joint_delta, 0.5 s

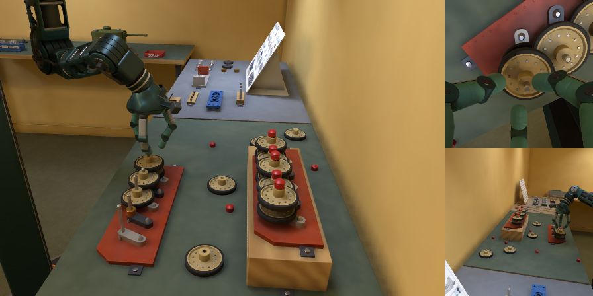R joints 72 -10 117 35 -87 120, 224 -234 106, 0 0 -100, -99 13 0, 32, tips 0 -24 152, 21 12 152, -22 13 152. Torso joints 801. Base. Camera -33 -985 500, 47 76 -46, 86 -52 2

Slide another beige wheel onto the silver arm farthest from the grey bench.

R287585477407549704501t500500500i501500500m501500501
